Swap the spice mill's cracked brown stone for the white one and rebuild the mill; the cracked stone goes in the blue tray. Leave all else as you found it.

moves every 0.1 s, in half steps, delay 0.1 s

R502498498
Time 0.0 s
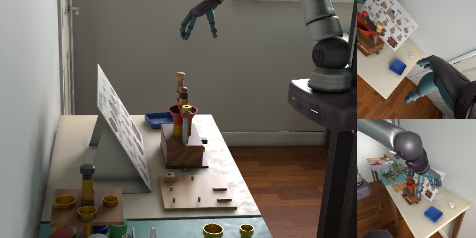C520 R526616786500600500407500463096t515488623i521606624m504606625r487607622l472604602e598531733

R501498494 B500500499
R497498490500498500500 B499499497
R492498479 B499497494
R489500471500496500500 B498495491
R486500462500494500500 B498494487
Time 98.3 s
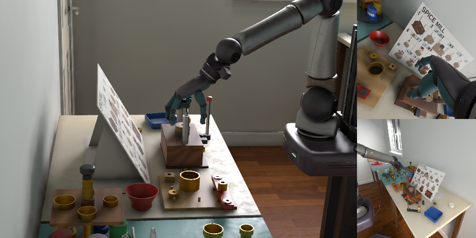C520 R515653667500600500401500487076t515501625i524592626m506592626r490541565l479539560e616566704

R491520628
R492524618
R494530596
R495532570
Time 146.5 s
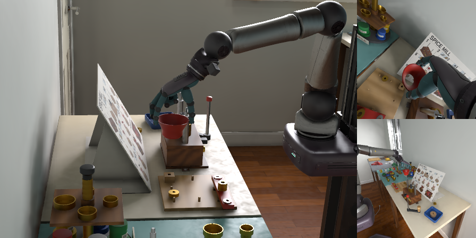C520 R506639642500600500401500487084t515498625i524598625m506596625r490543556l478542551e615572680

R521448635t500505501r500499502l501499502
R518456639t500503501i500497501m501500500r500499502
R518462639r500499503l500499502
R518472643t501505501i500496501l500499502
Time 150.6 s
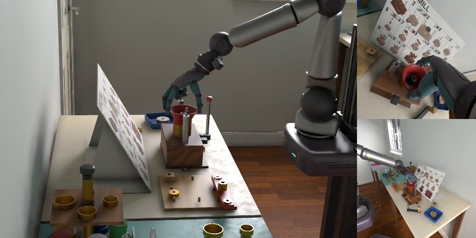C520 R512655694502600498401501487085t515497624i524598625m506597625r490542557l479541552e618566703

Rt500503501i500498501m500501500l500499502
Rr500500502l500499502
Rt500502500i500499500
Rt500501500m500499500r500500499l500501500
R502498502t500499500i499500500m500501500l500501499
R502494502t500496500i500503500m500503500r500500499
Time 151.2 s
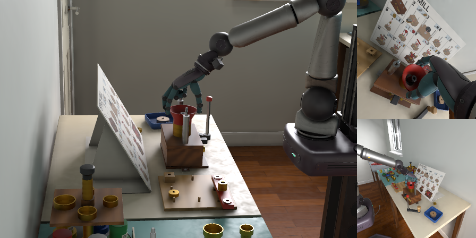C520 R512655694502600498401501486086t515497624i524599625m506598625r490542560l478540555e618566703

R502488502t500495500i500505500m500505500
R502480502t500493499i500505500m500506500r500500502l501499502
R502472498l501498503
R507468489l500499504
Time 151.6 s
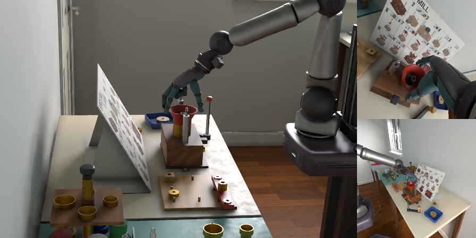C520 R512654694502600498401501487096t515491624i524605625m506602625r490541560l478541554e619565704

R513470473i500499500r500500502l500499503
R523476448
R532484423r500500502l501500502
R542494402500502500500r500500502
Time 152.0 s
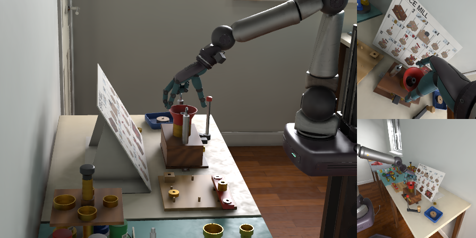C520 R514649690502600498401501487096t515489623i523601626m506604625r490541562l478539558e622565709

R548500388
R550506380502502502500r500500502
R551506378r500499501
R551510378r500499501
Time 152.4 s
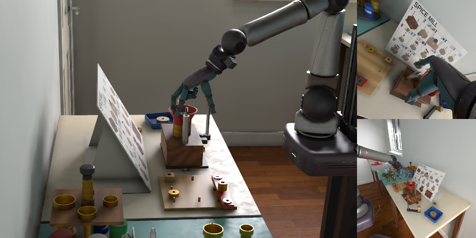C520 R521649673501600498401501487096t515489623i523599626m506604625r490541564l479539560e623565712

R551514378t500501500r500499501e508504444
R550520380500500500500
R550528382
R548536386
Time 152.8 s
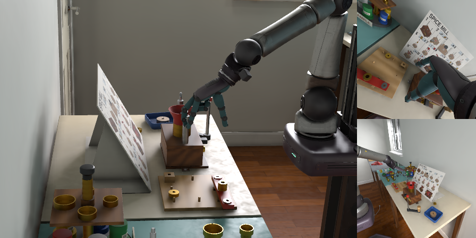C520 R529651652501600499401500488096t515490624i523599626m506604625r491540566l479539560e624565704

R545550392500500500500
R542566402
R537582415
R527598436500500500500
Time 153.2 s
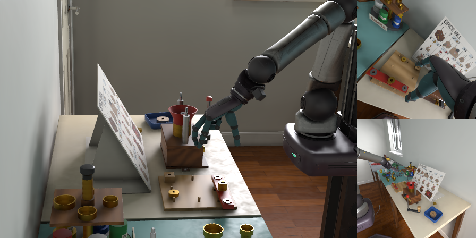C520 R537659633500600500401500488096t515490623i523599626m506604625r491540566l479539560e627568689

R516604459
R510596481
R505578494
R502550502
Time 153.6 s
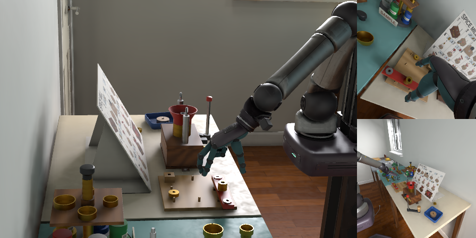C520 R540675624501600500401501488096t515490623i523599626m506604625r491540566l479539560e627575674

R502528502
hold
hold
hold
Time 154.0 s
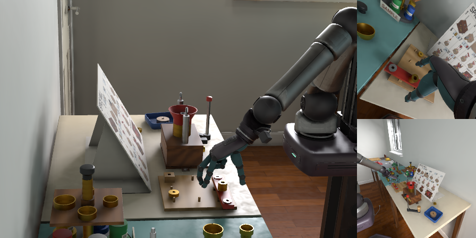C520 R541682624501600500401500488096t515490623i523599626m506604625r491540566l479539560e627577669

R500498502
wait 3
R502516502t500509501i500499499m500494500
R504532502t500515501i500493499m500488500
R504536502t500514501m500488500
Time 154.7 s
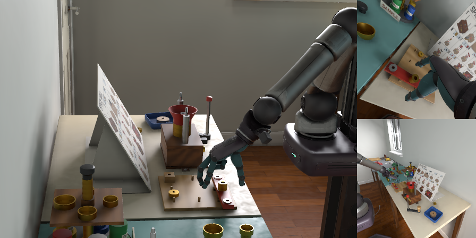C520 R541684624501600500401501488084t515498624i523596627m506599625r491540566l479539560e626578668

R502526502500500502500t500512500i501496498m500488500
Rt500512500i501493499m500488500
Rt500512500i500489500m500488500
Rt500511500i500488500m500488500
